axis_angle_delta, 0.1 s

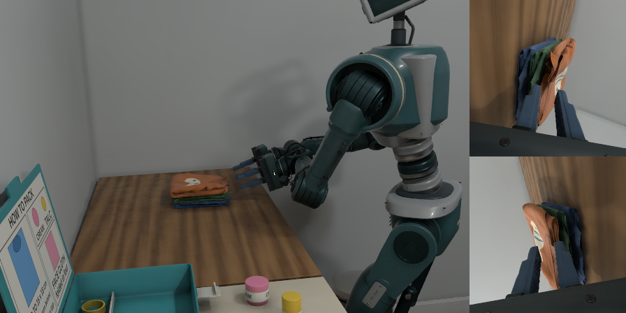R 574 -73 74, 73 62 -30, -24 -19 -95, 20. L 509 7 71, 84 45 -31, 27 14 95, 20. Base. Camera -339 1463 579, 50 -83 -24, -86 -51 -3

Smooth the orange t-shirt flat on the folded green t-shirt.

right position: 0.2 -0.1 1.1; rotation: -0.59 0.77 -0.24 3.2; gripper: 2.3
left position: 0.3 0.3 1.0; rotation: -0.41 0.89 -0.22 2.3; gripper: 1.3
